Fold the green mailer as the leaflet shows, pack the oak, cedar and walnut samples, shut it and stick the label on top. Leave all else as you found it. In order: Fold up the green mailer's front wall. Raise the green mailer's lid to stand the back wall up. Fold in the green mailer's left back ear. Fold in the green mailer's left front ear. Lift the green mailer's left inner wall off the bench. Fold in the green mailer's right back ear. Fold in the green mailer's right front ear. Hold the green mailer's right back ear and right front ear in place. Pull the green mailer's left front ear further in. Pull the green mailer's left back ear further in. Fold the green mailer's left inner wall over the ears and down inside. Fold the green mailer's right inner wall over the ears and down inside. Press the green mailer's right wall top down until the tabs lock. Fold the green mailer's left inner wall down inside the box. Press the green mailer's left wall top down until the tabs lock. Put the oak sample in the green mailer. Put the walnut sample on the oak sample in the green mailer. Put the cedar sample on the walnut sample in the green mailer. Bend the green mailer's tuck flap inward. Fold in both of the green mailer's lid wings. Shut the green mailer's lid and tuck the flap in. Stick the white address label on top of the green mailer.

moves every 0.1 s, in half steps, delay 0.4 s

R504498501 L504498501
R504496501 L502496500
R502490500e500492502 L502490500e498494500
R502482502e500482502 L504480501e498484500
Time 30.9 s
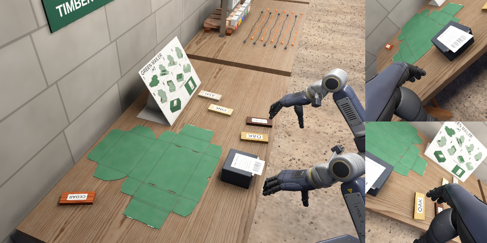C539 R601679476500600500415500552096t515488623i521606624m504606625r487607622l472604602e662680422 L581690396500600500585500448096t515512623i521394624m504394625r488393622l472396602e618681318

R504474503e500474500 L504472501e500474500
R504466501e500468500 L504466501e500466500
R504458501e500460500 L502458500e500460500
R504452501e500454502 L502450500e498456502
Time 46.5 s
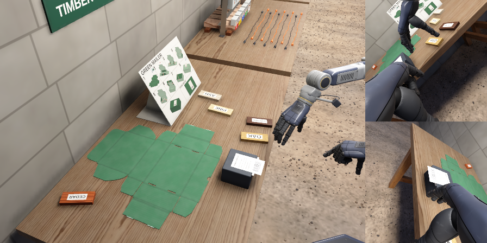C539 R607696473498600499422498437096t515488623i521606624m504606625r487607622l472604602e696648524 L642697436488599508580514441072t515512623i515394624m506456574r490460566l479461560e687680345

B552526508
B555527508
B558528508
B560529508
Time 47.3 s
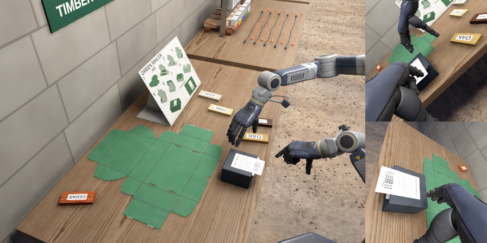C539 R559697472499600499425498434096t515488623i521606624m504606625r487607622l472604602e646648526 L595697436488599508582514444072t515512623i515394624m506456574r490460566l479461560e645680348

B556527508
B553526507
B549524507
B544522506
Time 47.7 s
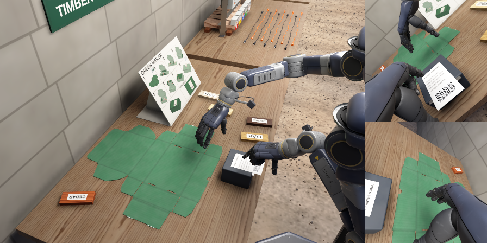C539 R532697471499600499426498433096t515488623i521606624m504606625r487607622l472604602e614648527 L569697436488599508583514446072t515512623i515394624m506456574r490460566l479461560e617680348

B539519506
B533516505
B527513504
B521511502
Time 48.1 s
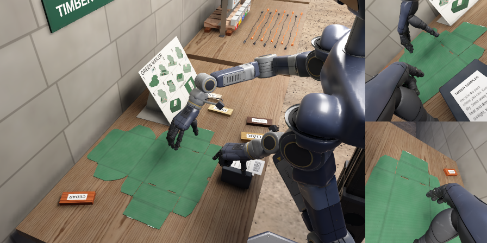C539 R500697469499600499428498431096t515488623i521606624m504606625r487607622l472604602e586648527 L539697435488599507585514448072t515512623i515394624m506456574r490460566l479461560e593680349

B514507502
B507503501
hold
hold
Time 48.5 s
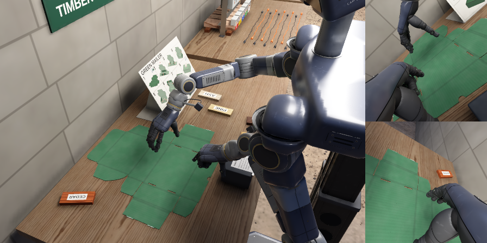C539 R483697467499600499429499430096t515488623i521606624m504606625r487607622l472604602e567648527 L522697434488599507585514450072t515512623i515394624m506456574r490460566l479461560e577680348

hold
hold
hold
hold
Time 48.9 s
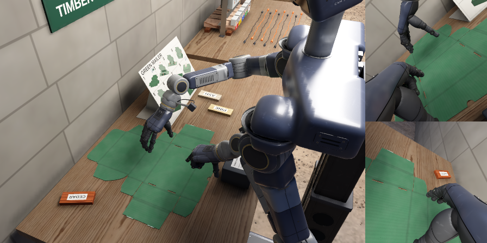C539 R478697466499600499429498429096t515488623i521606624m504606625r487607622l472604602e563648527 L517697433488599507585514450072t515512623i515394624m506456574r490460566l479461560e573680348

hold
hold
hold
R500502498t500501500i500499500m500499500r500499500 L502502498t500499500i500501500
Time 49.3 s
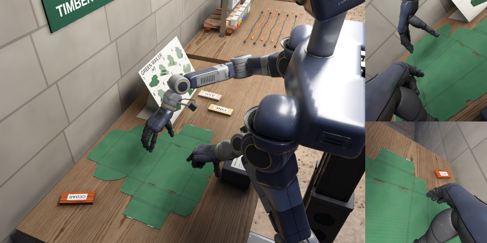C539 R479697467499600499429498430096t515488623i521606624m504606625r487607622l472604602e563648527 L518697434488599507585514450072t515512623i515394624m506456574r490460566l479461560e573680348

R488522500t500503501r500495500l500497502 L502510500t500491502i500509502
R476542500t500513503i500493502m500496500 L504520503t500488501i500512501
R470550499t500505501i500496501m500499500 L503524505t500486499i500515496
R470550499t500512502i500492502m500498500 L504526503t500489495i500512492
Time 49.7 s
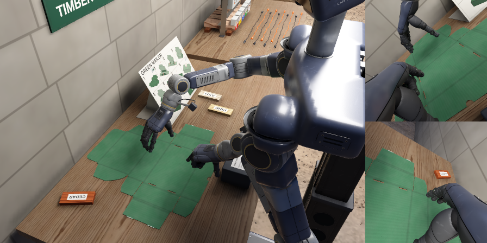C539 R479697467499600499429498430096t515488623i521606624m504606625r487607622l472604602e563648527 L518697433488599507585514450072t515512623i515394624m506456574r490460566l479461560e573680348

R470550499t500496499i500501500m500498500 L504524503t500489489i501514483
R470550499 L504524503t501488484i501511486
R470550499500498500500m500498500e474510472 L503524505t500492489i500503493
R474550500e476508474 L503526505t500495492i500501498
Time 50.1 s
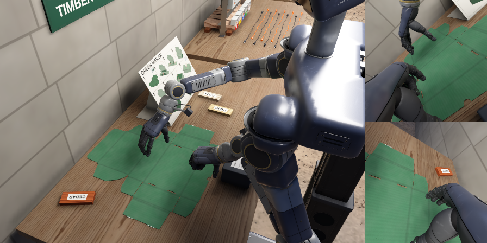C539 R474704467499600499429498429090t515497625i521600626m504604625r488602622l472602604e560651523 L518701434488599507585514450053t515500624i515408625m506456574r490460566l479461560e573679348

R484540502 L504526503t500498498i500501499l500500499
R496530499 L504524503500498500500t500495499i501506498m500500498r500500498l500499498
R502526498 L505524505t500499500i500501500m500501500r500500501l500499500
R504524499 L505522505t500500499m500500501r500500501l500500501
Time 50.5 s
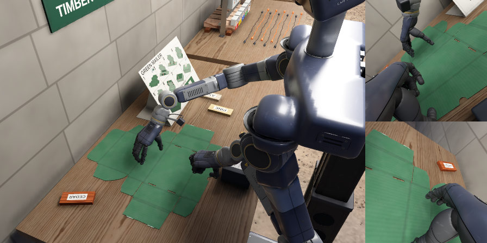C539 R467716467499600499430499429093t515494625i521601626m504602625r488602622l472601604e555654517 L518706435488599507585514450031t516485609i516423608m506456574r490460566l479461560e575678347

R504522501 L503524505m500500501
L501526504
Rm500502501 L499526506
L501526506
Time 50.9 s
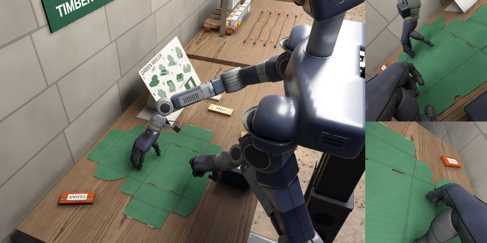C539 R465723467499600498430498429093t515492624i521601626m504600625r488602622l472601604e553656514 L519712436488599507586514451025t516481607i517426607m506456573r490460565l479461559e575678347

L501524506
Rt500503501m499503502 L501522504
Rm499504502 L500514502
Rt500503501
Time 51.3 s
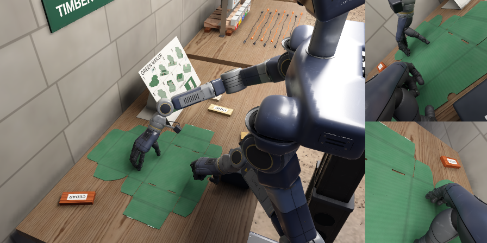C539 R464723466498600499430498429094t515491624i521601626m504599624r488602622l472601604e552657513 L520717437488599507586514451027t516483606i516424608m506457574r490460566l479461560e575678347

Rt500503501
Rm499504501
Ri500502499m499503500
Rt500506501i500499500m499500500
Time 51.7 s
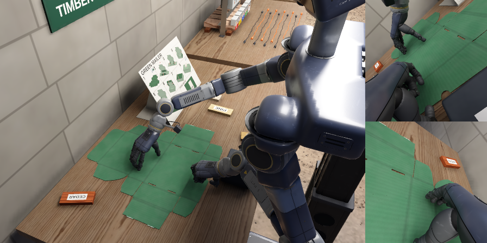C539 R464723467498600498430497429094t515491624i521601626m505600625r488602622l472601604e553657513 L520722438488599507586514451027t516483606i516424608m506456574r490460566l479461560e575678347

Rt500508502i500497501m499499500
Rt500508502i500497501 L496500501
Rt500506502i500499501m500500501
Rt500505501
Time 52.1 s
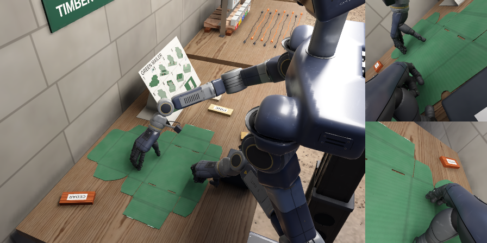C539 R465723467497600498430497429093t515492624i521601626m505600626r488602622l472601604e553657513 L520722438488599507586514451027t516483606i516424608m506456574r490460566l479461560e575679347

hold
hold
Rt500504501i500501500 L498510500
Rt500503501m499501501 L498522500
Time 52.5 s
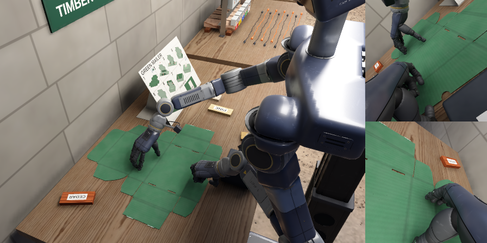C539 R465723467498600498430497429092t515492624i521599626m505600625r488602622l472601604e553657513 L520722438488599507586514451027t516483606i516424608m506456574r490460566l479461560e575679347

L498526500
L498524500
Rt500504501 L491514503
Rt500506501i500499500m499500501 L485506506
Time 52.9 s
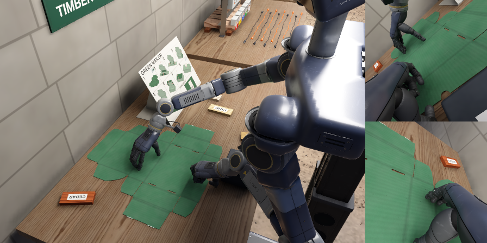C539 R464723467498600499430498429093t515492624i521600626m505600625r488602622l472601604e553657513 L520723438488599507586514451027t516483606i516424608m506456574r490460566l479461560e575679347

L480506509
L483506507
Rt500505501 L485506506
Rt501504501m500500501 L487504504
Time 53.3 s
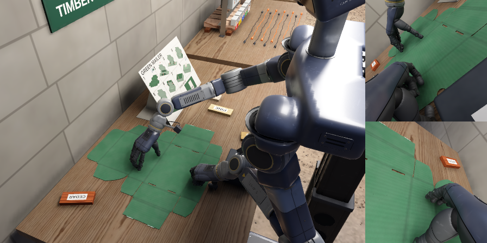C539 R465723467498600499430497429093t515492624i521601626m504600625r488602622l472601604e553657513 L519727439488599507586514451027t516482606i516424608m506456574r490460566l479461560e575679348

Rt501503501i500501500 L490494502t501498500
L490482502502498502500t501497499
Rt501503501 L490470502507500509500t500496499
Rt501502501 L491466503509500518500
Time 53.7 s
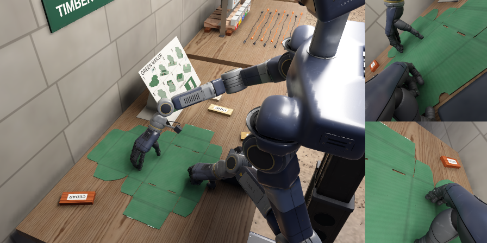C539 R465723467498600499430498429093t514492624i521600626m504600625r488602622l472601604e552657513 L517727439489599507586513450029t516485607i516424608m506456574r490460566l479461560e573680349

L489466504511500522500t498495498
Rt501503501 L487462504514500524500t498494497
Rt501505501i500498500 L483456505518500529500t498494497
Rt502507502i500497501m501498501 L480452509519500533500t498494497
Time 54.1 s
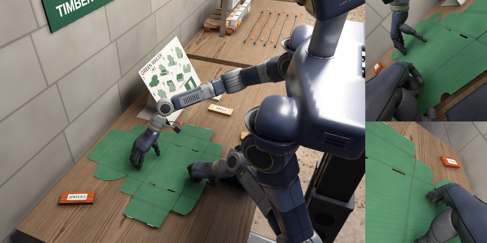C539 R464723467498600499430498429094t514491624i521601626m504600625r488602622l472601604e553657513 L516724439486599508586516451030t518485608i516424608m506456574r490460566l479461560e574680348

Rt503507502 L476452510519500533500t498495497
Rt505505501i500499500 L474454512519500533500
Rt506505501 L470454514517500531500
Rt508507502i500498500 L465452515518500529500
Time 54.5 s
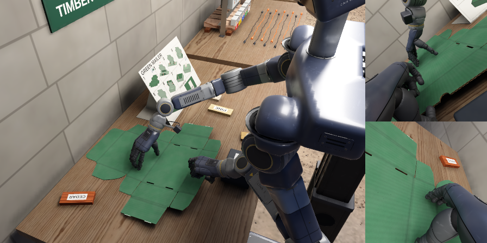C539 R464723467497600499429497429093t511493624i521600626m503601625r488602622l472601604e552657513 L515716440470594517581535453029t517484607i516424608m506456574r490460566l479461560e577676344

L457444518514500524500
Rt509504502i500502499 L450440523511498520500
Rt509503502i501504499m501498500 L443440526t501501501
Rt509502501 L443442526503500505500t501503501
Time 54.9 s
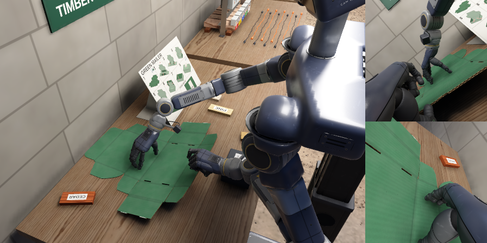C539 R464723467497600500430498429088t506495624i521596627m503602625r488602622l472601604e552657513 L511704442448580530569560460025t515480605i516424608m506456574r490460566l479461560e577675341

L450442523t501504502
Rt507502501i500505499 L452446523
Rt507501501 L454456521
Rt507500501i500505499m500500501 L461466516
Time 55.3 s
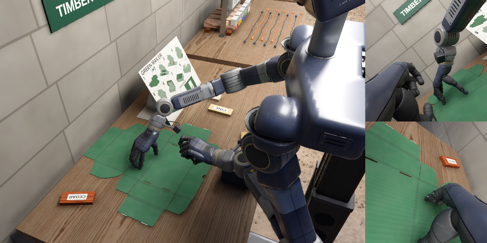C539 R464723467498600499430498429087t507495624i521594627m504600625r488602622l472601604e552656513 L500691447439571534562570465024t515479605i516424608m506456574r490460566l479461560e574678344

L478482509
Rt507500501i500503499 L493492503
Rt507499501
hold
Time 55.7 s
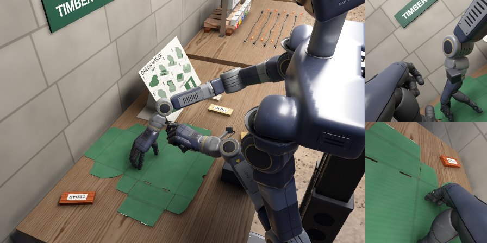C539 R464723467498600499430498429089t508495624i521598627m504600625r488602622l472601604e552656513 L490680451439571535562570465027t516482607i516424608m506456574r490460566l479461560e568683353

hold
Rt507503502i500501500m500500501
Rt507504502m500499501 L502502500
hold
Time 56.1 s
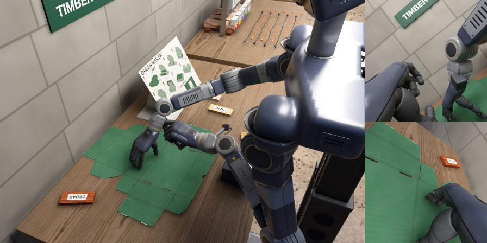C539 R464723467498600499430498429090t508494624i521598626m504600625r488602622l472601604e552656513 L488678452439571535562571465027t516483607i516424608m506456574r490460566l479461560e566684356

Ri500499500 L502502498
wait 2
Rt507503501i500501500
R510510500t507502501m500500501 L513516494495500491500
R510488500t507501501 L537544481484500473500
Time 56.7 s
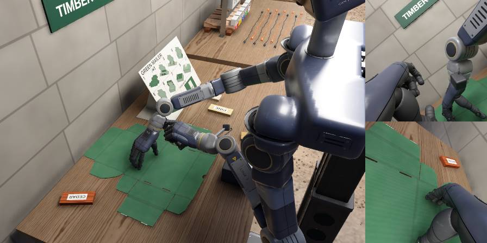C539 R464723467498600499430498429090t508495624i521599626m504601625r488602622l472601604e552657513 L489679452439571535562571465027t516483607i516424608m506456574r490460566l479461560e566684355

R497478504 L557564474476500460500
R478480513500504500500t502496499i500501499 L565568472474502456500
R476500514m500501499 L563570469474502456500
R485518508 L561574471474502458500
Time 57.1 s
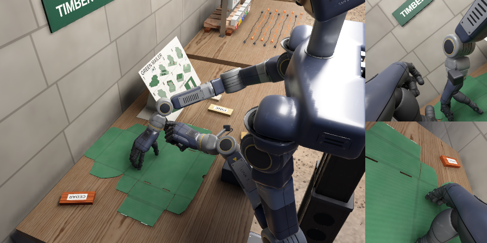C539 R464723467499600499430498429090t511496625i521600626m503602625r488602622l472601604e552656513 L491682451443575533565566463027t516483607i516424608m506456574r490460566l479461560e566684355

R496528501t500499500e494502489 L552576476477502464500
R500528500500502502500 L541582482484500473500
R504528501i501507498m500501501 L528584486491500482500
Ri501509497 L518580491
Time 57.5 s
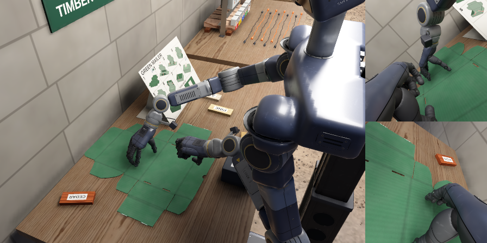C539 R461720469499600499429499430091t515493625i521598627m504601626r488602622l472601604e550655513 L503696445467592519580538453027t516483607i516424608m506456574r490460566l479461560e568683353

R506528503t501503501i500509497 L507566495
Ri500507497 L502550498
Rt501504501i500507497 L498536500
Rt500505501i500507497m499502502 L498528500
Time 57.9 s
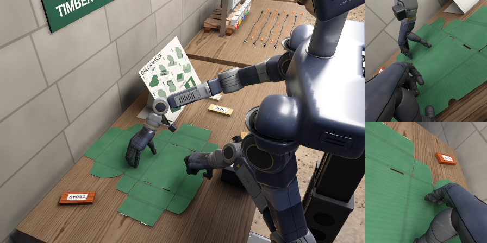C539 R460723469497600499428497431094t514490624i521598627m504600624r488602622l472601604e549655511 L514716440488599507585514449027t516483607i516424608m506456574r490460566l479461560e571681351

Ri500502498 L500518502
Rt500506501i500499500 L500510502
Rt500507502m499502502 Lt500501500
Lt500501500
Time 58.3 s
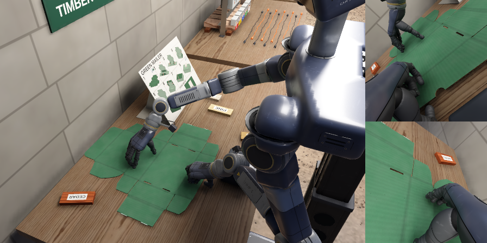C539 R459723469497600499428497431096t515490624i521601626m505600624r488602622l472601604e549655511 L515725440488599507585514449027t516483607i516424608m506456574r490460566l479461560e573680350

Rt501507502i500505498m499502501 Lt501501500
Rt501507502i501507498m498503501
R496502501500500500500t501508502 L496502501
Ri500502499
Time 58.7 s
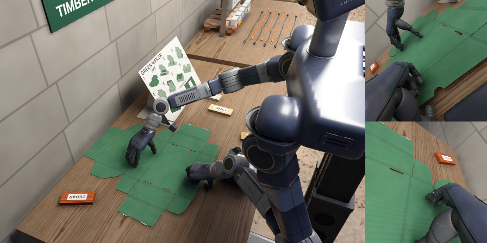C539 R460723469497600499428497431094t515490623i521598626m505601625r488602622l472601604e549655511 L515727440488599507585514449027t515482606i516424608m506456574r490460566l479461560e573680350

R496504499 Lt502501501
Rm501498499
Rt499506501 L502502498
R504506499t498505501m501498499
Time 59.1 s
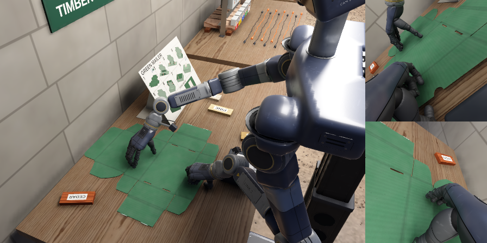C539 R460723470497600499428497430095t515492624i521603625m504602626r488602622l472601604e550655511 L515727440488599507585513449027t515482606i516424608m506456574r490460566l479461560e573680350

R506516499 L502504498t501501500
R510526500498498498500 L502508498
R512530502t499505501
Ri501507498
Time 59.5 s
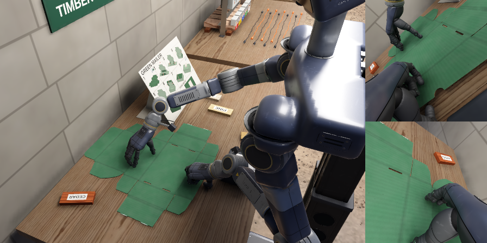C539 R459723470497600499428497431091t516493625i521597627m504601625r488602622l472601604e549655511 L514727440488599507585514449027t516482607i516424608m506456574r490460566l479461560e573680350

hold
Ri501507498m501499501
Ri500502498
Ri500499500 L494506501
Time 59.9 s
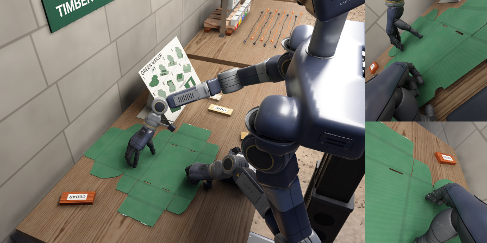C539 R459723469498600499428498431092t514493624i520598627m503602625r488602622l472601604e549655511 L515727440488599507585514449026t517481606i516424608m506456574r490460566l479461560e573680350

L487506504t500503500
Ri500499501 L485502504500500502500
Rt501504500m502498501 L485498504501500504500
L487490504503500505500
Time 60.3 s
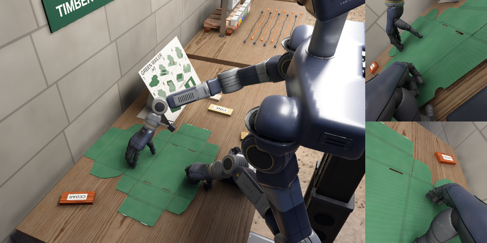C539 R459723469498600499428498431094t514493624i521603625m503602625r488602622l472601604e549655511 L515727440488599507585514449026t517482606i516424608m506456574r490460566l479461560e573680350

Rt501504501i500499500m502498502 L491482503505500507500
L491476503506500513500t499499500
Rm501497502 L491474505509500518500t499498499
Rt500503501 L489470504516500525500
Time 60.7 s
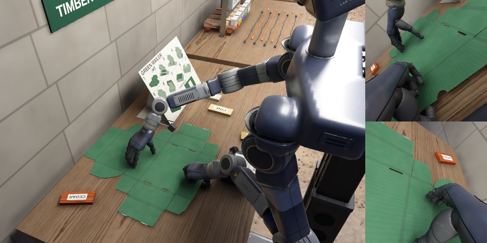C539 R459723469498600499428498431094t515493624i521602625m504602625r488602622l472601604e549655511 L512726440487599507585515449029t517484607i516424608m506456574r490460566l479461560e572681351

L487466504521500534500t498497499
L491468505521500536500
R512530502500498498500m501497501 L493468505519500533500
L491468507516500527500
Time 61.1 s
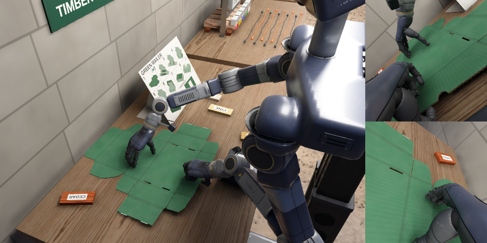C539 R459723470498600499428498431093t515493624i521601626m504602626r488602622l472601604e549655511 L512722441480597512583524450030t517485607i516424608m506456574r490460566l479461560e574679349

Rm501497500 L487470508513500522500
L482470509509500518500
L480470509508500513500
Rm502497501 L478472511506500511500
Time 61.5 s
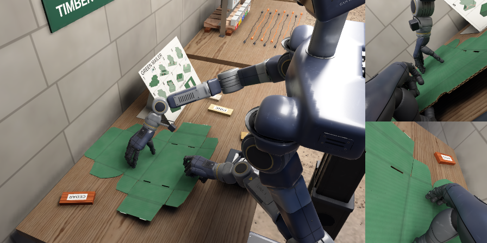C539 R459723470497600499428497431093t515493625i521601625m504602626r488602622l472601604e549655511 L509715442457586525574550456027t515483606i516424608m506456574r490460566l479461560e579675344

Rt501503501 L478474513505500509500t501499500
L482484509503500505500
hold
L498500502t500499499
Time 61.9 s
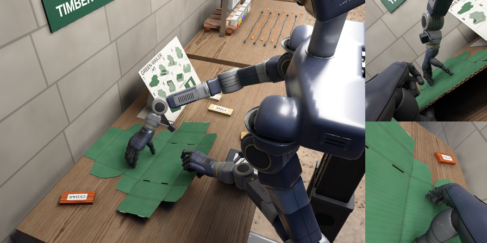C539 R459723469498600499428498431093t515493624i521601625m504601625r488602622l472601604e549655511 L505708444445577532566563460027t515483606i516424608m506456574r490460566l479461560e577676343

Rt500503500
L498498502
Rt500503500 L491476505501500504500
L482452509505500507500
L474442514505500507500
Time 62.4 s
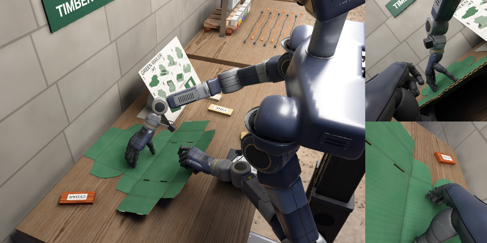C539 R459723469498600499428498431093t515493625i521601625m504601625r488602622l472601604e549655511 L502704445442574534564567462027t517482607i516424608m506456574r490460566l479461560e576677344

Rm501496502 L469442516t499500500
L465446519
Rt500504501 L460450520
L460456520
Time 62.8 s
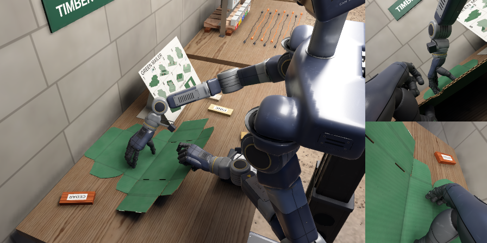C539 R459723469498600499428498431094t515492624i521601625m504602625r488602622l472601604e549655511 L501701446441573535562569463027t517482606i516424608m506456574r490460566l479461560e575678345

Rm501496501 L460462520
L460466520
Rt500504502 L463472519
L476484510
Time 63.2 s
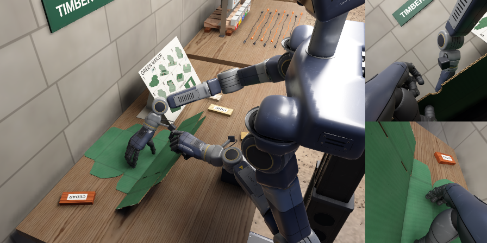C539 R459723470498600499428498431094t515492624i521601625m504602626r488602622l472601604e549655511 L492687450439571536561571464027t516483607i516424608m506456574r490460566l479461560e572681351

L491496505
hold
hold
Rt500502500i500502500m501498501r500502500l500501500 L528524486498500498500
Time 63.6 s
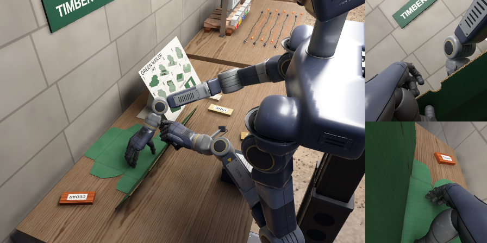C539 R459723469497600499428497431094t515492624i521601625m504601625r488602622l472601604e549655511 L484680454439571536561571464028t516483607i516424608m506456574r490460566l479461560e564685358

L559546473497500495500
Ri500501500m500499501r500501500 L567562470495500493500
L559570475495500491500
Rt500502500m501499501 L550576479494500489500
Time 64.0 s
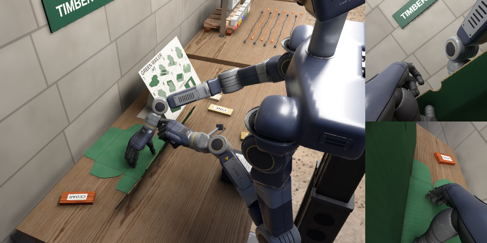C539 R459723469497600499428497431094t515492624i521601625m504601625r488602622l472601604e549655511 L484679454439571536561571464027t516483606i516424608m506456574r490460566l479461560e563685359

Rm501500501 L543580480492500487500
L537586483492500487500
R512524504t500504501 L531590484492500487500t501500500
R512494504t500505501m501500501 L522592489492500489500
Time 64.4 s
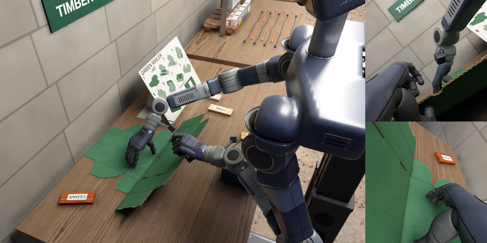C539 R459723469498600499428498431095t515492624i521603625m504601625r487603622l472600604e549655511 L498693448443575534565566462027t516482606i516424608m506456574r490460566l479461560e574680349

R514464500498498498500t500503501m501500501e510486524 L515586492494500489500
R534450491494498497500t500499500e523486534 L511552496
R561458483493498493500t500496500m499501499e539496534 L509516497498500498500
R580476478491498491500t500496500e548508530
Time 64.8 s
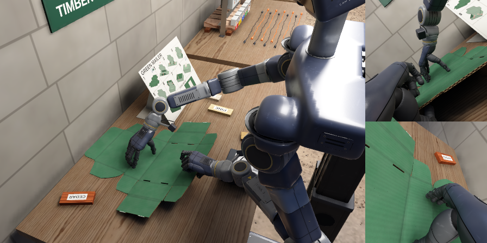C539 R460723470498600499428498430094t515494624i521603625m504603626r487603622l472601604e549655511 L506712444451582529570557458027t516482606i516424608m506456574r490460566l479461560e577676345

R585490477489496490500e551514524
R578506478489496490500t500499500 Lt500502501
R564522481493496493500
R538542488497498495500
